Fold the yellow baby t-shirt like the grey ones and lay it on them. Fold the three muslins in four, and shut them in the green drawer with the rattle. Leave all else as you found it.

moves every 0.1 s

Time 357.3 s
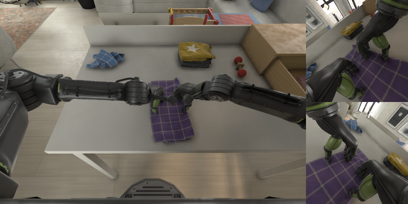C554 R532625341490599495454499589045t515517624i521577626m504576625r488577621l472579609e616572285 L508624340512599497468501405046t515484624i521423625m504424624r487423622l472421609e418566309 E500554

R499505498 L499506498t501499500
L499505499t501499500m500499501
L499504499t501498500
R500504498
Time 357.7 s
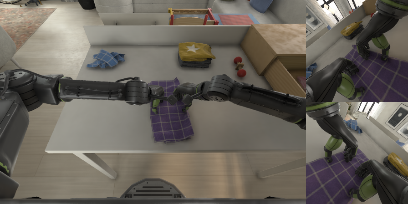C554 R532625342490599496454499589045t515516624i521577626m504576625r488577621l472579609e615572286 L508624340511599497468501405046t515484624i521423625m504424625r487423622l472421609e418566310 E500554

hold
Rm500502501
Lm500499502
Lt501497500
L499504498m500498502
Rm500502501
Rt501500500
Lm500497501
Rm500503501
Rt501505501i500494500m500496501r500495500l500496500 Lt500495500i500505500m500504500r500505500l500505500
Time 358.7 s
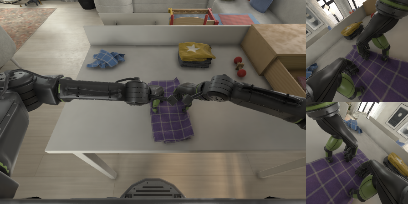C554 R532625342490599496454499589045t515517624i521577626m504576625r488577621l472579609e616572286 L508624340512599498468502405044t515482624i521423625m504424625r487423622l472421609e418566309 E500554

R500503498t500505500
Ri500494500m500495500l500496500 L499503498i500505500r500505500l500505500
Rt500505500i500494500m500495500r500496500l500495500 Lt500496500i500505500m500504500r500505500l500505500
Rt500504500i500494500m500495500r500496500 L499504498t500496500m500504500r500505500l500505500
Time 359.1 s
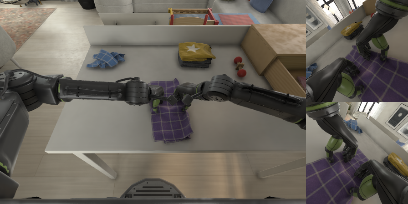C554 R532625342490599496454499589035t515520624i521569626m504572625r488572621l472574609e616572286 L508624340512599497468501405036t515479624i521429625m504428625r487429622l472427609e418566309 E500554

Rt500505500i500493500r500496500l500495500 Lt500496500i500505500m500504500r500506500l500505500
Rt500506500i500493500m500495501r500496500l500495500 Lt500495500i500505500m500504500r500506500l500505500
R501504499i500493500r500496500l500495500 L499503499t500495500i500505500m500504501r500506500l501505500
Rt500506500i500493499m500495500r500496500l501494500 Lt500495500i500505500m500504501r500506500l501505500
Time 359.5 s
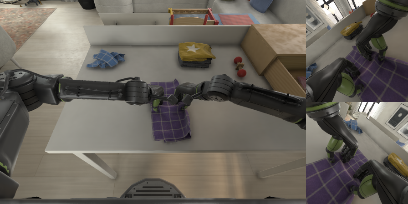C554 R532625342490599496454499589023t515526625i521561626m504566625r488566621l472567609e616572286 L508624340512599497467501405026t515475625i521436625m504433625r487437622l472435609e418566309 E500554

Rt500506500i500492499m500495500r500496500l501494500 Lt500495500i500505500m500504500r500506500l500505500
Rt500506500i500493500m500495500r500496500l500494500 Lt500495500i500505500m500505500r500506500l500505500
Rt500506500i500494500m500495500r500496500l500495500 L498504497t500494500i500505500m500505500r500506500l500505500
Rt500506500i500493499m500495500r500496500l500494500 Lt500494500i500505500m500505500r500506500l500505500
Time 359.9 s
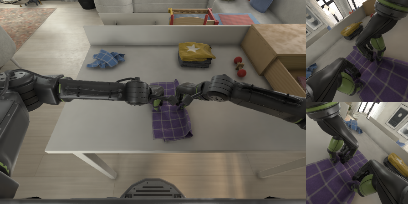C554 R532625342489599496453499588011t515532625i521553626m504562625r488561621l472559609e616572286 L508624340512599497467501405016t515470625i521442626m505437625r487445622l472441609e418566309 E500554

R502504498t500507499i500492498m499500500r500496500l500494500 Lt500494500i500505500m499500500r500506499l500505500
Rt500507499r500496500l500494500 Lt500494500i500506500r500506499l500505500
Rt500506500m500502500r500495500l500494500 L497505498t500494500i500506500r500506500l500505500
Rt500508497i499495498m500498499r500491500l500497500 Lt500493499i500507499l500506500
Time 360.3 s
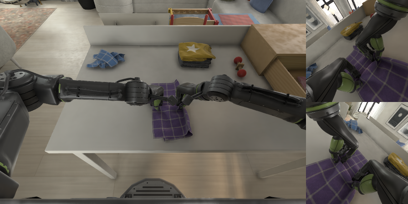C554 R532625341490599496453499588005t515535625i521550625m504561625r488557622l472553610e616572286 L508624340512599497467501405009t515466625i521447626m504436625r487451622l472447609e418566310 E500554

Rt503525490i498485494m500493498r500491500l500498500 Lt500496499i500504499r500498500l500503500
Rt505539478i497476488m500488496r501490497 L498504500t501480492i499512495m500506498r501498499l501499500
Rt506543474i496473486m501489496 Lt504464483i498519491m501510497
Rr501494497l501499500 Lt506456473i497525486m501512495
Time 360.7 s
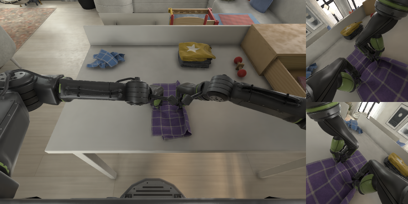C554 R532625341490599496453499588000t515539624i522550626m504555623r488548621l472551610e616572286 L508625340512599497467501405000t512457622i521449626m504442624r488450621l473448609e418566309 E500554

R502504498t507542474i496473485m501492496l501498500 L498503498t507460475
Rt507542474 L498503498t509465478
L498504498
Ri496472485 Li497526486m500509496l500501500
R502504499t507541475
hold
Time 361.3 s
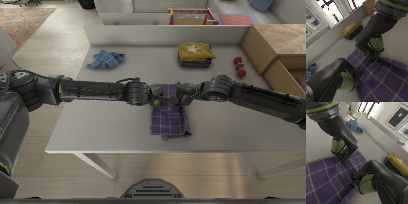C554 R532625341489599496453499588000t515540623i522551626m505555623r488547620l473549610e616572286 L508625340512599497467501405000t511452621i521449626m504441623r488450621l473448610e418566309 E500554

R502505499
hold
R502504499
L498505498
hold
hold
L498504499
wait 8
R503498499 L498498498
R503491499 L498491499
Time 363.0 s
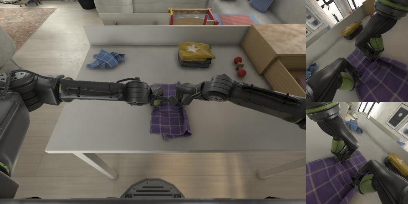C554 R532625341490599496453499588000t515540623i522551626m505555623r488546620l473549610e616572286 L508625340512599497467501405000t511452621i522449626m504441623r488450621l473448610e418566310 E500554

R502481499 L498481500
R501473498 L498473498
R500470497500502500500 L498470497m501510496
R500469496500503499500 L497470497500501501500e499479503
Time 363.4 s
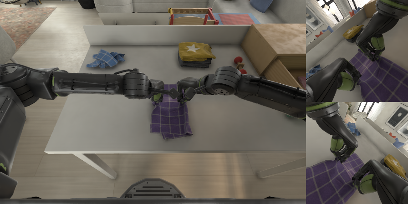C554 R532616341489599495455500589000t515540623i522551626m505555623r489545619l473549610e616568286 L508615339512599497468501405000t511451620i522449626m503441624r488450621l473448610e417561310 E500554

R499469495500503499500 L497470496
R499469494 L496470495500501501500
R498470492500502500500 L496470493
R497470490499503500500 L495470492499501500500
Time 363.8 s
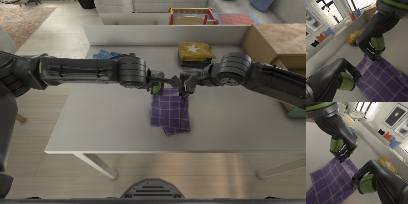C554 R532603338490599496458500591000t515541623i522551626m505555623r489545619l473549610e617563287 L507602337511599497466500406000t511451620i522449626m504440624r488450621l473448610e416553310 E500554

R497472489499503499500e500485505 L495472491499502500500r500501500
R497472489500503499500 L495473490
R497473488 L495474489
R497475486 L495475487500500501500
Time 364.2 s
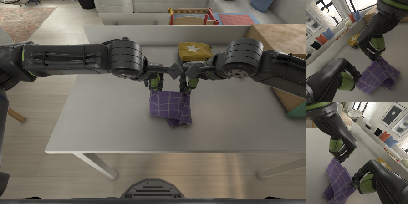C554 R530592334490599496461500592000t515541623i522551626m505555623r489545619l473549610e616558289 L506591333511599496465500406000t511451620i522449626m504440624r488450621l473448610e414547310 E500554

R497476484 L494475485
R497476481 L494477482
R496477479 L494478480e495484497
R495478478 L494479480e496484497
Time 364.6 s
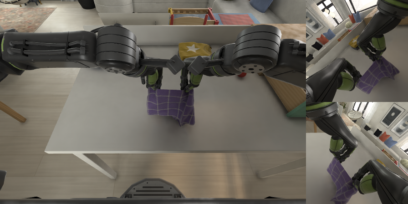C554 R529582327490599496461500592000t515541623i522551626m505555623r489545619l473549610e616553290 L504581326510599496465500406000t511451620i522449626m504440624r488450621l473448610e413541309 E500554

R496482481 L494483482e497488497
R498488486 L495488486e498493498
R499494492 L497493492e498497499
Le499497499
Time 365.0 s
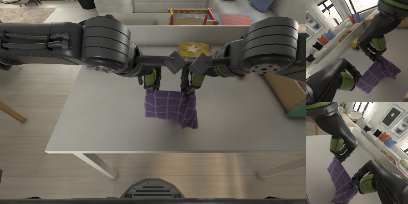C554 R527577321490599496462500592000t515541623i522551626m505555623r489545619l473549610e615550292 L503576321510599496465500406000t511451620i522449626m504440624r488451621l473448610e413537308 E500554

hold
hold
R500498498
hold
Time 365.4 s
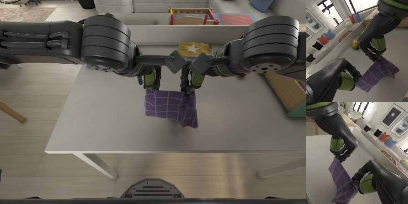C554 R527577321490599495462500592000t515541623i522551626m505555623r489545619l473549610e615550292 L503576321510599496465500406000t511451620i522449626m504440624r488451621l473448610e412536308 E500554

hold
hold
hold
hold
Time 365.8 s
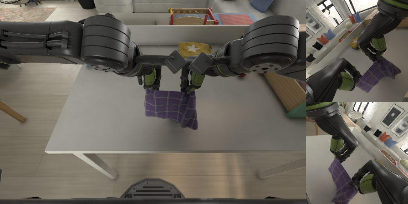C554 R527577321490599495461500592000t515541623i522551626m505555623r489545619l473549610e615550292 L503576321510599496465499406000t511451620i522449626m504440624r488451621l473448610e412536308 E500554

hold
hold
hold
hold
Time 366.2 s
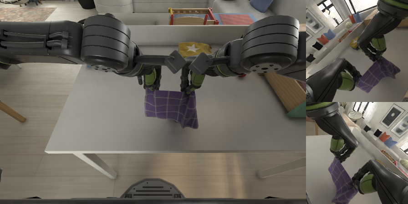C554 R527577321490599495461500592000t515541623i522551626m505555623r489545619l473549610e615550292 L503576321510599496465499406000t511451620i522449626m504440624r488451621l473448610e412536308 E500554

hold
hold
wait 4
R499494504502500501500 L497495505502500499500
R498489511504500502500 L495489511504500498500
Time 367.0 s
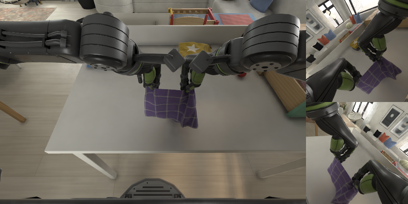C554 R527576323489599497461498592000t515541623i522551626m505555623r489545619l473549610e615550292 L502575323511599497465501406000t511451620i522449626m504440624r488451621l473448610e412536308 E500554

R495483519506500502500 L493483519507500497500
R494478524509500503500 L492479524509500497500
R493476526510500504500 L490477527510500497500
R493476526510500504500 L491477527510500496500
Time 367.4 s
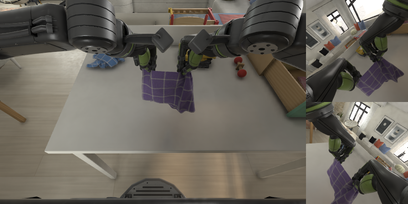C554 R524567333484598509462485591000t514541623i522551626m505555623r489545619l473549610e613549294 L500566333515598510465515408000t511451620i522449626m504440624r488451621l473448610e408536305 E500554

R493476526510500504500 L491477527510500496500
R494476526510500504500 L491476527510500496500
R494476526510500504500e495495504 L491476527510500496500
R493476526510500504500 L492477526510500496500
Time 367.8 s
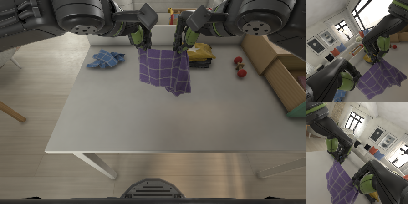C554 R521557346478595523463470588000t514541623i522551626m505555623r489545619l473549610e610547296 L497557346521595523466529411000t511451620i522449626m504440624r488451621l473448610e403536303 E500554

R493476526510500504500 L492477527511500496500e493499495
R493476526510500505500 L492477527510500496500
R493476526510500505500 L491477527510500496500
R493477526510500504500 L491477527510500496500
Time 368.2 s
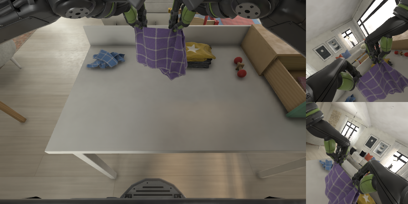C554 R518549356473590534465458584000t514541623i522551626m505555623r489545619l473549610e607547299 L494548356526590535468542415000t511451620i522449626m504440624r488451621l473448610e401536301 E500554

R493477526510500504500 L492477526510500496500
R494478525510500504500 L493478525510500496500
R495482520508500504500 L494482520509500497500
R496487514506500503500 L496487514506500498500
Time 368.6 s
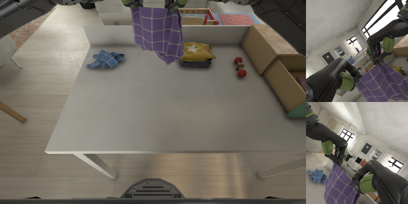C554 R515540369468583546467445577000t514541623i522551626m505555623r489545619l473549610e603547302 L491539369530583548470556423000t511451620i522450626m504440624r488451621l473448610e400537300 E500554

R498492506 L498493507
hold
L500499498501500500500
hold
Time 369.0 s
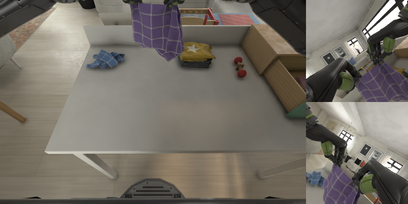C554 R515538370467582548468443576000t514541623i522551626m505555623r489545619l473549610e602547303 L491538370531582549470557424000t511451620i522450626m504440624r488451621l473448610e400538300 E500554

hold
hold
hold
hold
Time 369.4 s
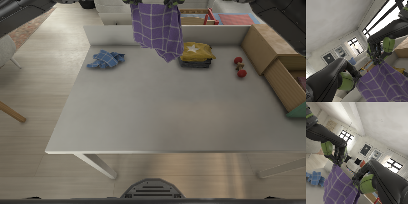C554 R515538370467582548468443576000t514541623i522551626m505555623r489545619l473549610e602547303 L491538370531582549470557424000t511451620i522450626m504440624r488451621l473448610e400538300 E500554

hold
hold
hold
R501498499 L501498498
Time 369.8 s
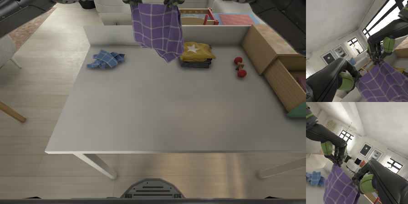C554 R515539370467582548468443576000t514541623i522551626m505555623r489545619l473549610e602547303 L491538370531582549470557423000t511451620i522450626m504440624r488451621l473448610e400538300 E500554

hold
hold
L500499499
hold
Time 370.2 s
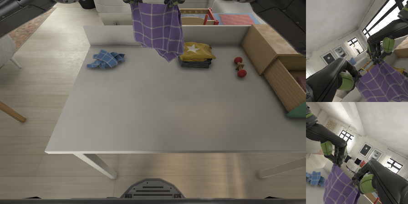C554 R515538370467582548468443576000t514541623i522551626m505555623r489545619l473549610e602547303 L491538370531582549470557424000t511451620i522450626m504440624r488451621l473448610e400538300 E500554

hold
hold
hold
hold
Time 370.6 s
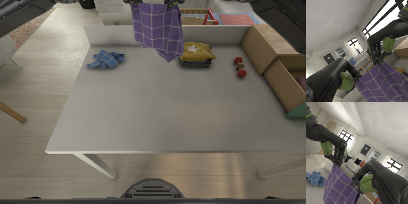C554 R515538370467582548468443576000t514541623i522551626m505555623r489545619l473549610e602547303 L491538370531582549470557424000t511451620i522450626m504440624r488451621l473448610e400538300 E500554

hold
hold
hold
hold
hold
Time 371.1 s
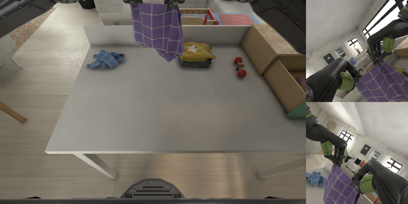C554 R515538370467582548468443576000t514541623i522551626m505555623r489545619l473549610e602547303 L491538370531582549470557424000t511451620i522450626m504440624r488451621l473448610e400538300 E500554

hold
hold
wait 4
Rt507535479i496477488m500495497r499503501l499503500
Rt503513493i499496497m499506500r498516503l498510501
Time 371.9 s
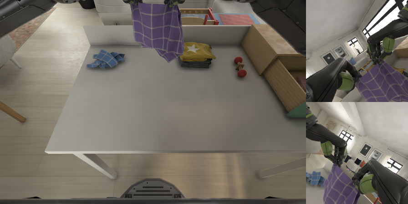C554 R515538370467582548468443576000t514541623i522551626m505555623r489545619l473549610e602547303 L491538370531582549470557424000t511451620i522450626m504440624r488451621l473448610e400538300 E500554

R501499498t501484501i499520501m499520502r499527503l498523501
Rt501472502i499523500r499528501l500527500
Rt501468502i498527498m500517501r501518500l501518499
Rt500484500i499514498r500510499l501510499
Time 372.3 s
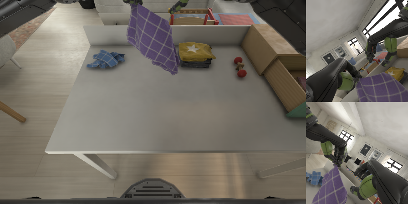C554 R515538370467582548468443576034t515523624i521570626m504573625r487574622l471574611e603547302 L491538370531582549470557423000t510451620i522450626m504440624r488451621l473448610e400538300 E500554

Ri500506500m500504500l501505499
Rt500501501i501500501r500502500
hold
R500499499i500499500
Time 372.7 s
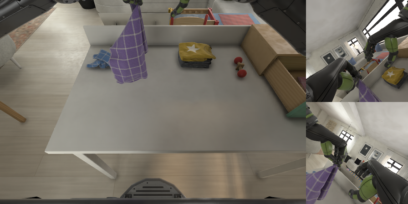C554 R515538370467582548468443576051t515514624i521580626m504579625r487580621l472581609e603547302 L491538370531582549470557424000t510451620i522450625m504440624r488451621l473448610e400538300 E500554

hold
hold
hold
hold
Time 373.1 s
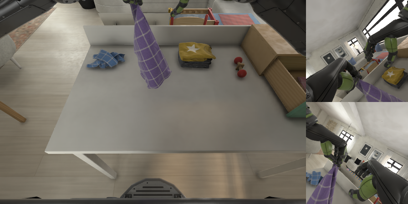C554 R515538370467582548468443576050t515515625i521579625m504579625r487580622l472581609e603547302 L491538370531582549470557424000t510451620i522450625m504440624r488451621l473448610e400538300 E500554

hold
hold
hold
hold
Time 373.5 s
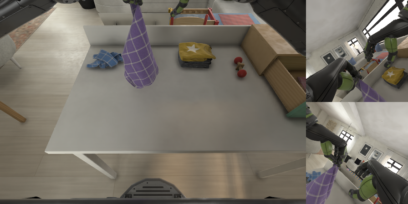C554 R515538370467582548468443576050t515515625i521579625m504579625r487580622l472581609e603547302 L491538370531582549470557424000t510451620i522450626m504440624r488451621l473448610e400538300 E500554

hold
hold
hold
hold
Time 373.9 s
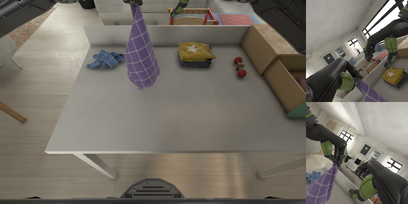C554 R515538370467582548468443576050t515515625i521579625m504579625r487580622l472581609e603547302 L491538370531582549470557424000t510451620i522450626m504440624r488451621l473448610e400538300 E500554

hold
hold
R507493498
R514487497 L498498498
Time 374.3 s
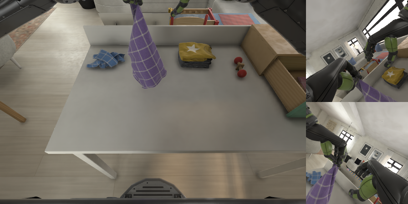C554 R516538370467582547468443576050t515515625i521579625m504579625r487580622l472581609e603547302 L491538370531582549470557424000t510451620i522450625m504440624r488451621l473448610e400538300 E500554

R522487495501498499500 L498496498500499500500
R528492493500495498500 L498495498
R533501491499491497500 L499496499501498501500
R534510490498488496500 L500497499501498502500e502493500
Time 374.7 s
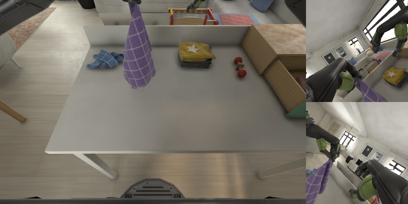C554 R527535367466583545461444573050t515515625i521579625m504579625r487580622l472581609e612546295 L490537370530582550471557423000t510451620i522450626m504440624r488451621l473448610e400537300 E500554

R532517489498487496500e524506475 L501497499501498503500e501494500
R529520489498487496500 L499496499501498502500
R525521489498488495500 L499496498501498502500
R520523489498489495500 L499497498501499502500
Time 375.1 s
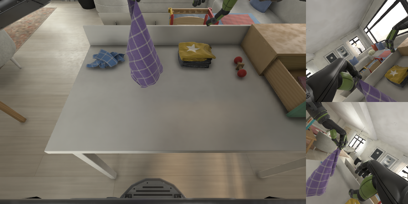C554 R540543363464586536444449566050t515515625i521579625m504579625r487580622l472581609e620549285 L489535370525582552471557423000t510450620i522450626m504440624r488451621l473448610e401534301 E500554

R517526489498490496500 L499498499501499502500
R516529489499490496500 L499497499
R514531489499490496500 L500497499501499501500
R511532489499491496500 L500497499501498502500
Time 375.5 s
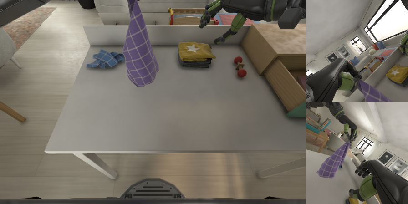C554 R547556358464589529432454557050t515515625i521579625m504579625r487580622l472581609e625554278 L490535370523582553471558424000t510450620i522450626m504440624r488451621l473448610e402533301 E500554

R507527491499493496500
R504520494499494497500 L499498498
R501510497
hold
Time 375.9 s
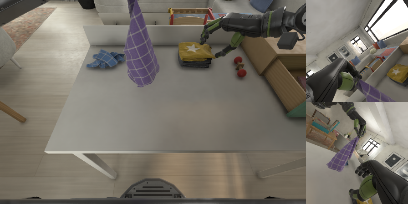C554 R550566355465591524426457552050t515515625i521579625m504579625r487580622l472581609e626557275 L490534370521582553471557423000t510450620i522450626m504440624r488451621l473448610e402533301 E500554

hold
hold
R499499498
hold
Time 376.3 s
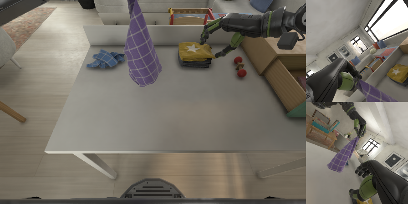C554 R550565355465591524426458552050t515515625i521579625m504579625r487580622l472581609e626557275 L490534370521582553471557423000t510450620i522450626m504440624r488451621l473448610e402533301 E500554

hold
hold
L499499499
hold
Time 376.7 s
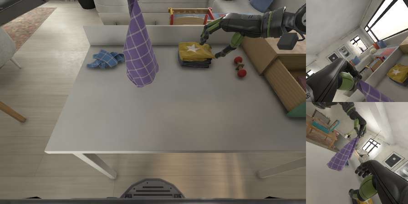C554 R550566355465591524426458552050t515515625i521579625m504579625r487580622l472581609e626557275 L490534370521582553471557423000t510450620i522450626m504440624r488451621l473448610e402533301 E500554

hold
hold
hold
R498499499
